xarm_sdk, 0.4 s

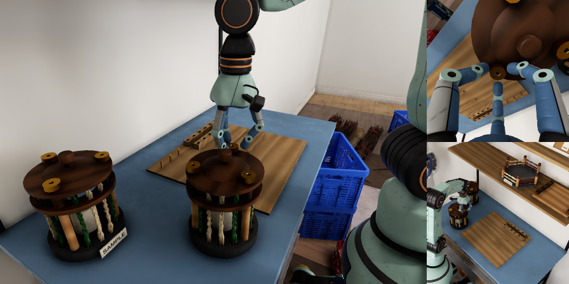R 313 115 1000, 0 0 -100, 93 36 0, 33, tips 0 -24 147, 21 13 146, -21 12 147. Base. Camera 103 558 1258, 44 -77 -47, -87 -50 0
arm.set_servo_cartesian([312.8, 114.7, 1000.2, 179.8, -0.2, 110.9])
arm.set_gripper_position(199)
arm.move_thumb(0.0, -24.5, 146.6)
arm.move_index(21.4, 12.9, 146.3)
arm.move_middle(-21.0, 12.4, 146.8)
base.move(0.0, 0.0, 0.0)

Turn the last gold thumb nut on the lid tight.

arm.set_servo_cartesian([312.8, 114.7, 1000.2, 179.9, 0.0, 165.7])
arm.set_gripper_position(200)
arm.move_thumb(0.0, -23.9, 146.6)
arm.move_index(20.9, 12.7, 147.0)
arm.move_middle(-21.1, 12.4, 146.8)
